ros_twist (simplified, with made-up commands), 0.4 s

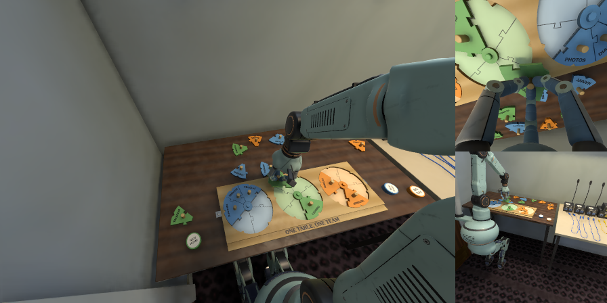R 318 -61 863, 1 1 -100, 76 65 1, 7, tips 0 -12 145, 10 5 146, -10 5 146. Base. Head -13 50. Camera 65 193 1367, 63 -14 -76, -22 -98 0

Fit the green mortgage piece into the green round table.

twist: {linear: {x: -0.035, y: -0.179, z: -0.002}, angular: {x: -0.02, y: 0.01, z: 1.07}}
gripper: {position: 0.000}
thumb: {thumb_x: 0.000, thumb_y: 0.000, thumb_z: 0.000}
index: {index_x: 0.000, index_y: 0.000, index_z: 0.000}
middle: {middle_x: 0.000, middle_y: 0.000, middle_z: 0.000}
cmd_vel: {linear: {x: 0.000, y: 0.000}, angular: {z: 0.000}}
head: {pan: 0.00, tilt: 0.00}
